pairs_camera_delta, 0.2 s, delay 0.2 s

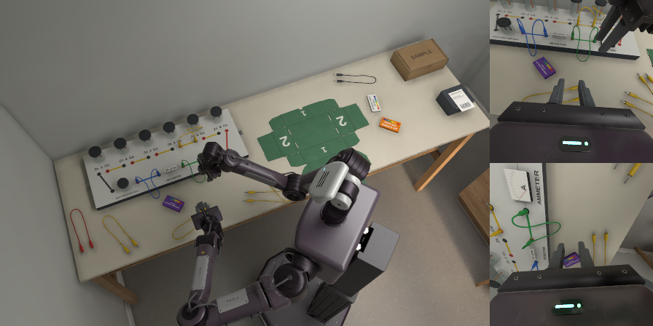R -159 54 1773, -16 45 88, 55 78 -30, 27. L -176 181 1714, -30 -34 89, 92 -35 17, 27. Base. Camera 2612, 0 -45 -89

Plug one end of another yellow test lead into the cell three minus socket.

R: position x=+0 y=-2 z=+2 rotation rx=+0.0 ry=+0.0 rz=+0.0 | L: position x=+0 y=-2 z=+1 rotation rx=-0.1 ry=+0.0 rz=+0.0 | base forward=-64 left=+47 turn_left=+6.1
